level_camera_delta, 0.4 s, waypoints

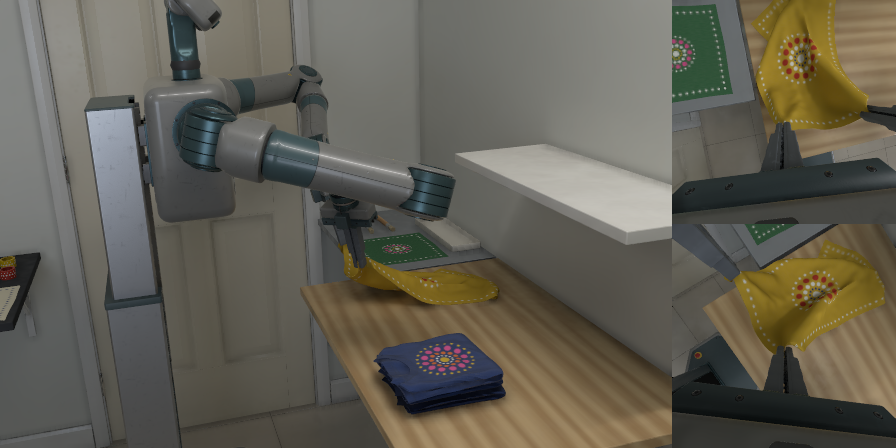R 29 631 1670, 16 97 20, 89 -6 -46, 3. L -11 628 1837, 24 97 -10, 21 -15 -97, 2. Base. Camera 764, -1 30 95, 100 5 0

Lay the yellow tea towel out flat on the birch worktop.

R442560475504547517502 L442563476499501510498 B500500500
